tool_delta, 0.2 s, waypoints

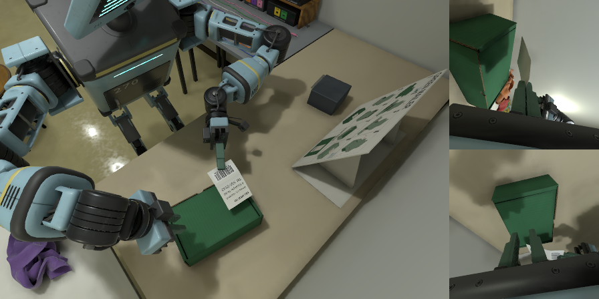R -124 536 163, 36 91 22, -52 0 86, 19. L -26 558 324, 8 18 -98, 12 -98 -17, 0. Base. Camera 714, -3 83 56, 100 3 0

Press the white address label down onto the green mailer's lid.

R500500500 L454499543501497500499 B500500500
